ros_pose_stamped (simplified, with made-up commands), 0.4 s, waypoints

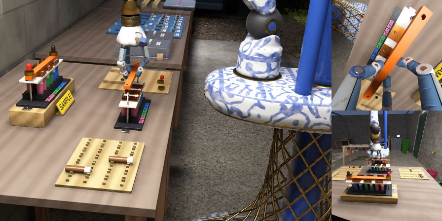R 459 111 140, -6 -1 -100, 100 0 -6, 32, tips 0 -14 149, 24 15 148, -25 15 147. Base. Camera 264 1389 557, 6 -92 -39, -99 -9 5
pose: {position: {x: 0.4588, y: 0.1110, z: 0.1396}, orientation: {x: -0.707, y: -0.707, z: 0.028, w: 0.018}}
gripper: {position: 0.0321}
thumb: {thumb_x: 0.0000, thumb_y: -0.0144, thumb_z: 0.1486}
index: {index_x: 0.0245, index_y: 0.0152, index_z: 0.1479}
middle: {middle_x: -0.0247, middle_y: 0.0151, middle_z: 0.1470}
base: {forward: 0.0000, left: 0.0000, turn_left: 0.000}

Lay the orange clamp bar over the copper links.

pose: {position: {x: 0.4580, y: 0.1153, z: 0.1354}, orientation: {x: -0.707, y: -0.707, z: 0.026, w: 0.019}}
gripper: {position: 0.0172}
thumb: {thumb_x: 0.0000, thumb_y: -0.0027, thumb_z: 0.1435}
index: {index_x: 0.0218, index_y: 0.0058, index_z: 0.1457}
middle: {middle_x: -0.0228, middle_y: 0.0066, middle_z: 0.1452}
base: {forward: 0.0000, left: 0.0002, turn_left: 0.000}
